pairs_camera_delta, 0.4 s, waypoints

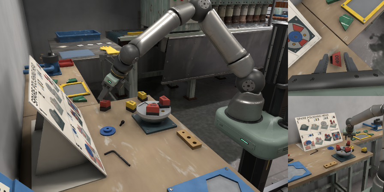R -175 -3 984, -53 70 48, 27 -39 88, 42. Base. Camera 471, 1 -91 -41

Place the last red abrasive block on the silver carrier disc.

position x=+0 y=+29 z=+14 | base forward=+0 left=+0 turn_left=+0.0
